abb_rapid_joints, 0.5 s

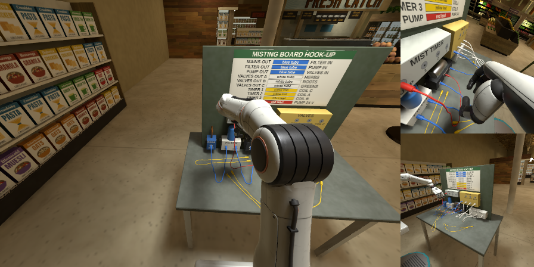R joints -7 20 89 -65 81 97, 700 -71 1064, 27 0 -96, -6 -100 -1, 11, tips 24 44 155, 25 90 157, 9 61 105, -14 57 94, -30 55 85. Torso joints 502. Base. Camera 29 160 1584, 80 3 -59, 4 -100 0
MoveAbsJ [-6.5,20.3,89.1,-65.0,81.3,97.2], vmax, fine, tool0;
g_MoveTo 10.8;
Set_thumb [24.1,43.6,154.7];
Set_index [24.8,90.0,156.9];
Set_middle [8.8,61.4,105.3];
Set_ring [-14.2,57.3,93.8];
Set_little [-30.3,55.2,84.6];
Set_torso [502.2];
Set_base [0.0,0.0,0.0];

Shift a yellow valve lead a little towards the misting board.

MoveAbsJ [0.5,13.5,109.7,-64.9,68.0,106.7], vmax, fine, tool0;
g_MoveTo 11.0;
Set_thumb [23.5,43.1,154.7];
Set_index [24.8,89.9,156.6];
Set_middle [8.7,61.5,105.5];
Set_ring [-14.3,57.4,93.7];
Set_little [-29.9,55.2,84.7];
